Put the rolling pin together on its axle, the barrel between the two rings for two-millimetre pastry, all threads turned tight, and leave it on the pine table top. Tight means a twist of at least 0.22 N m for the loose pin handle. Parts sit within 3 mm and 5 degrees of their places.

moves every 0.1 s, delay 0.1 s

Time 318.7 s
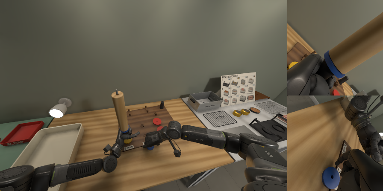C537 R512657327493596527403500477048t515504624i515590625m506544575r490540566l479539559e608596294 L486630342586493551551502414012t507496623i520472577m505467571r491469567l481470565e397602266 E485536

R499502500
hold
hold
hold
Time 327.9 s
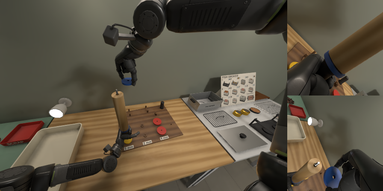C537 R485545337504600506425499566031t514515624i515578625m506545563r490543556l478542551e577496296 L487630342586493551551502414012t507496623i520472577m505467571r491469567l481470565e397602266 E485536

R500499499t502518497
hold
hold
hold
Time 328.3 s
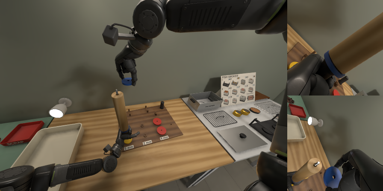C536 R485545337504600506425499566031t514515624i515577625m506545563r490543556l478542551e577495296 L487630342586493551551502414012t507496623i520472577m505467571r491469567l481470565e397602266 E485536

hold
hold
hold
R501498498
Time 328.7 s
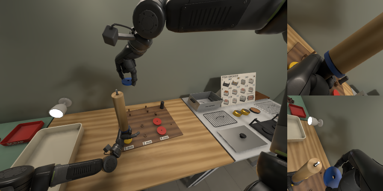C536 R485545337504600506425499566031t514515624i515577625m506545563r490543556l478542551e577495296 L487629342586493551551502414012t507496623i520472577m505467571r491469567l481470565e397602266 E485536

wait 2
R499500497
R490503494
R480506491
R473508489
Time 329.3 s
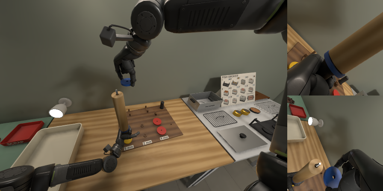C537 R483546336504600506425499566031t514515624i515577625m506545563r490543556l478542551e576495296 L486630342586493551551502414012t507496623i520472577m505467571r491469567l481470565e397602266 E485536

R473508488
R479507490501500500500e480494498
R488504494e487495497
R496502497
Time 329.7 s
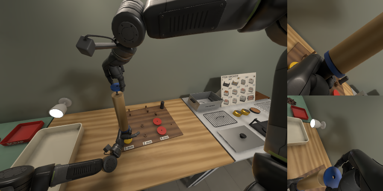C537 R474549332505600506425499566031t514515624i515577625m506545563r490543556l478542551e568493296 L487629342586493551551502414012t507496623i520472577m505467571r491469567l481470565e398602266 E485536

R500502498
R501503499
R501504499
R500504499
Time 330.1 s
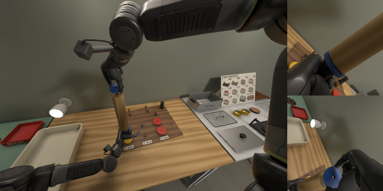C536 R473551332504600507425499566031t514515624i515577625m506545563r490543556l478542551e566492296 L487629342586493551551502414012t507496623i520472577m505467571r491469567l481470565e397602266 E485536

R500504498
hold
hold
hold
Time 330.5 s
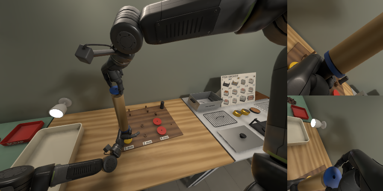C536 R473552332504600507425499566031t514515624i515577625m506545563r490543556l478542551e566493297 L487629342586493551551502414012t507496623i520472577m505467571r491469567l481470565e397602266 E485536

R501504500
R502509500t503519497
R502512500
R501509499
hold
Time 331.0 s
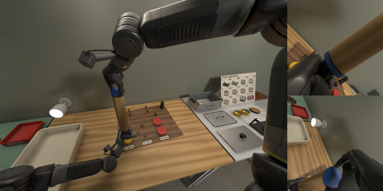C537 R473555332505600507425499566031t516515624i515577625m506545563r490543556l478542551e566493297 L487630342586493551551502414012t507496623i520472577m505467571r491469567l481470565e397602266 E485536

hold
R501500498500500499500
hold
hold
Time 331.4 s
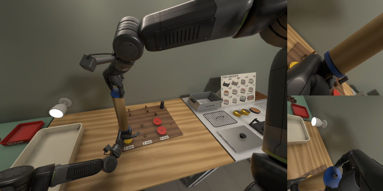C536 R473556332505600507425499566031t516515624i515577625m506545563r490543556l478542551e565493298 L487630342586493551551502414012t507496623i520472577m505467571r491469567l481470565e397602266 E485536

Rt500509499i501491499
Rt500499500i500499500
Ri500501500
Rt500499500i500502500
Rt500499500i500502500
Rt500498500i500502500
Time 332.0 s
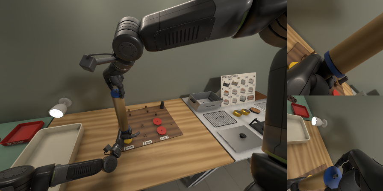C537 R473557332505600506425500566034t516513624i514580625m506545563r490543556l478542551e565493298 L487629342586493551551502414012t507496623i520472577m505467571r491469567l481470565e397602266 E485536

Rt500492500i500508500m500499504r500498504l500499501
Rt500492500i501509500m500498507r500499503l501497503
Rm500499508r500498507l501498505
Rm500500506l500499503
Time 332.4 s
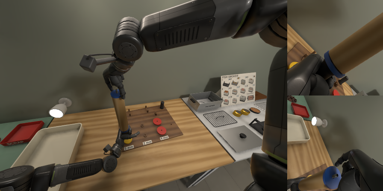C537 R473557332505600506425500566045t516506624i515588626m506543568r490542559l478539553e565493298 L487629342586493551551502414012t507496623i520472577m505467571r491469567l481470565e397602266 E485536

Rm500501504r500500504l500500502
Rt499500500m500500503r500500502l500500502
R500492498m500500502r500500502
R500479498e501497495
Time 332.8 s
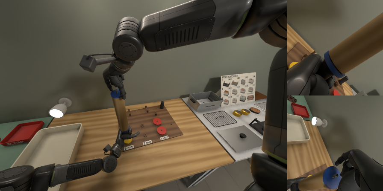C537 R473557332505600506425500566047t515504624i515589625m506543574r490541564l478539557e565493298 L487629342586493551551502414012t507496623i520472577m505467571r491469567l481470565e397602266 E485536

R505470504500501501500r500500502l501500502e505497495
R514468514500504501500r500499501
R525475527499508501500
R533487538499510501500l500500501
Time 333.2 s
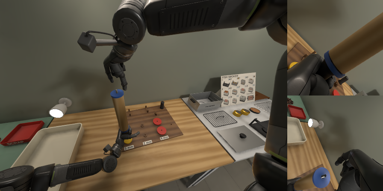C536 R476546336504600506427499569047t515504624i515589625m506543574r490540566l479539559e568493296 L487629342586493551551502414012t507496623i520472577m505467571r491469567l481470565e398602266 E485536

R538498544499512501500e518509505
R539504545500512501500e517509505
R537511542500511501500e518515510
R535521538500510501500e518522516
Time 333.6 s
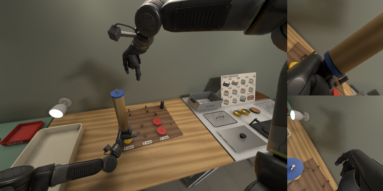C537 R490546353504600504439499579047t515504624i515589625m506543574r490540566l479539560e574496298 L487630342586493551551502414012t507496623i520472577m505467571r491469567l481470565e397602266 E485536

R533530536500510500500e517524517
R530535534500509500500e516527518
R528538533500508501500e514527517
R528540532500508501500e514530517
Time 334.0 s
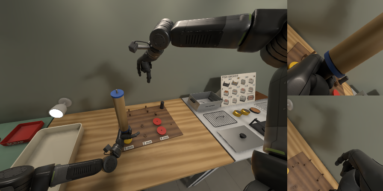C537 R502558368503600503449499586047t515504624i515589625m506543574r490540566l479539560e581505304 L487630342586493551551502414012t507496623i520472577m505467571r491469567l481470565e397602266 E485536

R528539531500509501500e512530516
R528539531500509500500e510529515
R528539532500508500500e509531515
R528539532500508501500e507530513
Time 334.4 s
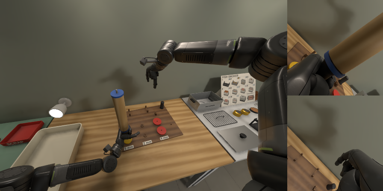C537 R513574381503600502460499592047t515504624i515589625m506543574r490540566l479539560e586517311 L486629342586493551551502414012t507496623i520472577m505467571r491469567l481470565e397602266 E485536

R528539532500508501500
R528539532500509501500
R527538532500508500500
R527539532500508500500e498530512
